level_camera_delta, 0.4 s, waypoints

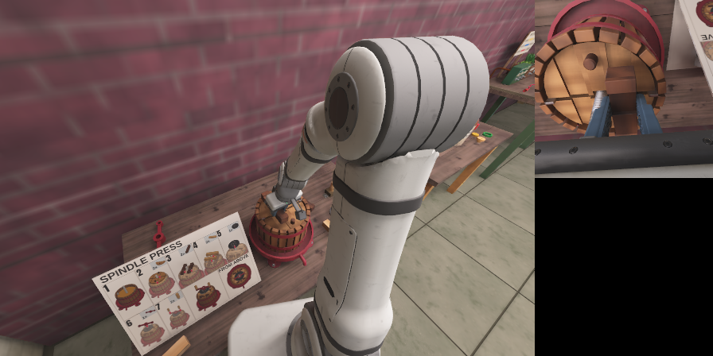R 39 588 451, -13 97 22, -86 0 -52, 30. Base. Camera 833, 0 69 73, 100 0 0

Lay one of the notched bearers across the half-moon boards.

R501510500500500500471 B500500500
